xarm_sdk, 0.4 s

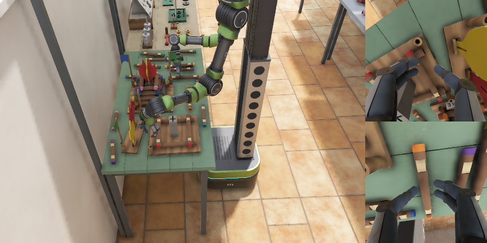R 354 -186 873, -11 -6 -99, -2 -100 6, 30, tips 0 -24 145, 12 23 146, -12 23 146. L 523 448 943, 0 0 -100, 84 -54 0, 30, tips 0 24 145, 12 -23 146, -12 -23 147. Base. Camera 325 1640 2203, 1 -71 -71, -100 3 -4
right.set_servo_cartesian([354.4, -185.9, 872.6, 176.7, 6.2, -1.6])
right.set_gripper_position(203)
right.move_thumb(0.0, -24.2, 145.3)
right.move_index(11.5, 23.2, 146.3)
right.move_middle(-11.5, 23.0, 146.5)
left.set_servo_cartesian([523.0, 447.7, 942.7, -179.9, -0.1, 57.3])
left.set_gripper_position(204)
left.move_thumb(0.0, 24.3, 145.5)
left.move_index(11.5, -23.0, 146.5)
left.move_middle(-11.5, -23.1, 146.6)
base.move(0.0, 0.0, 0.0)

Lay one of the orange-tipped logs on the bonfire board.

right.set_servo_cartesian([355.1, -182.9, 846.2, 177.4, 6.0, 0.0])
right.set_gripper_position(204)
right.move_index(11.5, 23.0, 146.2)
right.move_middle(-11.5, 22.6, 146.4)
left.set_servo_cartesian([523.1, 447.9, 942.7, -179.9, -0.1, 57.3])
left.move_thumb(0.0, 23.8, 145.7)
left.move_index(11.5, -23.2, 146.4)
left.move_middle(-11.5, -23.2, 146.6)
